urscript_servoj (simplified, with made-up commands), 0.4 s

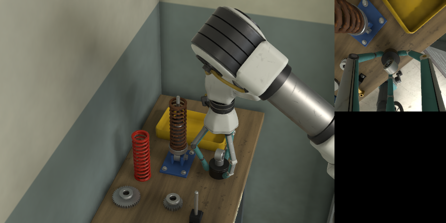R joints 138 -12 136 126 68 42 -113, 478 -391 30, 0 0 -100, -90 -44 0, 47, tips 0 -29 199, 27 15 199, -25 15 199. Torso joints 242. Base. Camera 59 599 1068, 39 -68 -62, -87 -49 -1
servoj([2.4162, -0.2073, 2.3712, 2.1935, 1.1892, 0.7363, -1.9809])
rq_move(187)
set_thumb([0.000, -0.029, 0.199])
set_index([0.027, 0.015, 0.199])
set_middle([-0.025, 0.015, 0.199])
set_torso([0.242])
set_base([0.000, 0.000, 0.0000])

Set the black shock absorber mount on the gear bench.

servoj([2.4048, -0.1953, 2.3894, 2.1963, 1.2165, 0.7119, -2.0012])
rq_move(209)
set_thumb([0.000, -0.002, 0.191])
set_index([-0.008, -0.007, 0.184])
set_middle([0.008, -0.004, 0.185])
